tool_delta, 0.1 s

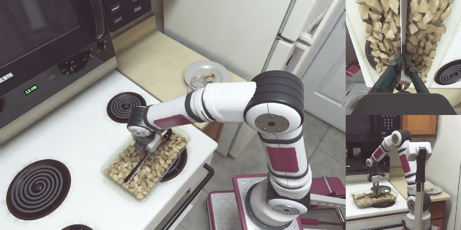R -84 787 400, 1 99 14, -83 -7 56, 9. Camera 1780, 0 81 58, 100 0 0

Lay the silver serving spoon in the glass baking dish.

R500500500500500500510
